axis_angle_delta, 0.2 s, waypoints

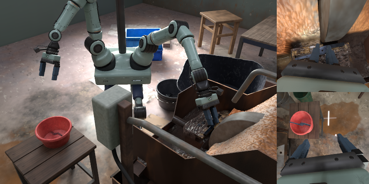R 228 -404 292, 44 -23 -87, -56 -82 -7, 94. L 559 433 224, 56 27 -79, 43 -90 0, 25. Camera 1415 55 1007, -82 3 -58, 4 100 0

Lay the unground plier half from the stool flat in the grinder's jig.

right position: 0.0 0.0 0.0
left position: 0.0 0.2 -1.1; rotation: -0.02 -0.92 -0.38 0.4; gripper: 0.0
